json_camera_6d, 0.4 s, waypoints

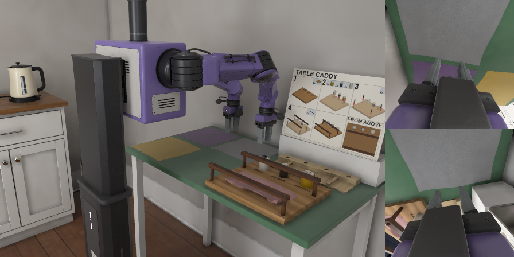R 327 51 1501, -1 96 29, 77 -18 61, 45. L 197 5 1648, -2 96 29, -77 17 -62, 44. Base. Camera 567, 1 -96 -29
{"right": {"position": [0.327, 0.051, 1.501], "rotation": [-0.639, -0.232, 0.733, 0.769, -0.176, 0.615], "gripper": 0.045}, "left": {"position": [0.197, 0.005, 1.648], "rotation": [0.641, 0.234, -0.731, -0.768, 0.173, -0.617], "gripper": 0.044}, "base": [0.000, 0.000, 0.000]}

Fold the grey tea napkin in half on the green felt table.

{"right": {"position": [0.331, 0.061, 1.512], "rotation": [-0.641, -0.231, 0.732, 0.768, -0.183, 0.614], "gripper": 0.045}, "left": {"position": [0.201, 0.014, 1.658], "rotation": [0.640, 0.230, -0.733, -0.768, 0.179, -0.615], "gripper": 0.044}, "base": [0.000, 0.000, 0.000]}
